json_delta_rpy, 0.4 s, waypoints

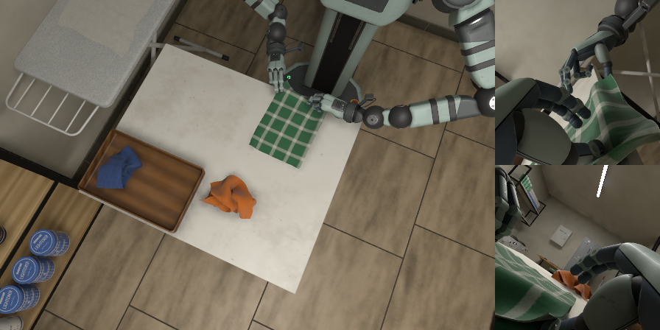R 317 -124 23, 69 43 -58, 62 6 78, 55, tips 13 6 105, 20 73 105, 5 73 105, -8 33 55. L 326 7 22, -1 -54 -84, 0 84 -54, 24, tips 13 -22 104, 20 -59 106, 5 -59 105, -8 -34 55. Base. Camera 867 10 1065, -24 -12 -96, -41 91 -1

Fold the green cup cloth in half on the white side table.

{"right": {"position": {"x": 2.4, "y": 0.8, "z": -0.2}, "rotation": {"roll": 0.0, "pitch": -0.3, "yaw": -0.1}, "grip": 0.50, "thumb": {"thumb_x": -1.9, "thumb_y": 5.0, "thumb_z": 0.0}, "index": {"index_x": 0.0, "index_y": 0.2, "index_z": 0.0}, "middle": {"middle_x": 0.0, "middle_y": 0.2, "middle_z": 0.0}, "ring": {"ring_x": 0.0, "ring_y": 0.0, "ring_z": 0.1}}, "left": {"position": {"x": -0.2, "y": 9.5, "z": -2.3}, "rotation": {"roll": 0.2, "pitch": 0.2, "yaw": 0.1}, "grip": 0.44, "thumb": {"thumb_x": -1.0, "thumb_y": 10.2, "thumb_z": 1.0}, "index": {"index_x": 0.0, "index_y": -0.1, "index_z": 0.0}, "middle": {"middle_x": 0.0, "middle_y": -0.1, "middle_z": 0.0}, "ring": {"ring_x": 0.0, "ring_y": -0.1, "ring_z": -0.5}}, "base": {"forward": 0.2, "left": -0.2, "turn_left": 0.0}}
